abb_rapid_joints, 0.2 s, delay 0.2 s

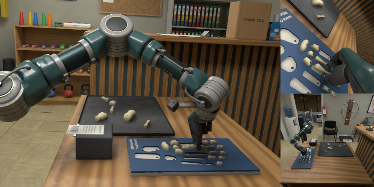R joints 135 48 87 85 -90 -82 -137, 161 -700 50, 0 -15 -99, 100 -3 0, 0, tips 15 36 125, 16 58 126, 6 44 67, -10 41 60, -21 40 54. Torso joints 503. Base. Camera -593 -414 413, 96 -12 -26, -11 -99 6
MoveAbsJ [134.8,47.5,86.6,84.9,-90.0,-82.5,-137.1], vmax, fine, tool0;
g_MoveTo 0.0;
Set_thumb [14.9,36.1,124.6];
Set_index [15.9,57.7,125.5];
Set_middle [6.3,44.0,66.6];
Set_ring [-9.8,41.0,59.5];
Set_little [-21.3,40.5,54.2];
Set_torso [503.0];
Set_base [0.0,0.0,0.0];

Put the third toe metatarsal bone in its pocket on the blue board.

MoveAbsJ [133.3,48.4,88.8,84.7,-89.7,-80.7,-137.0], vmax, fine, tool0;
Set_thumb [15.6,42.6,122.8];
Set_index [16.8,51.5,123.6];
Set_middle [6.2,43.9,66.4];
Set_ring [-9.9,41.1,59.2];
Set_little [-20.4,40.2,54.7];
Set_base [-0.1,0.0,0.0];
